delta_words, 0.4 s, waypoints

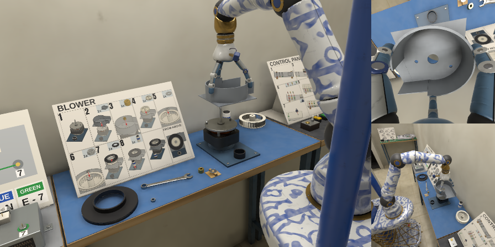R 129 280 993, 0 100 0, -97 0 26, 142, tips 0 -84 145, 71 41 145, -73 42 145. Base. Camera 1351, -3 39 92, 100 7 0

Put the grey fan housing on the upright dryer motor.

R left 22 down 23 near 6 ccw 5 close 6t500512504i486492505m516490506 B500500500
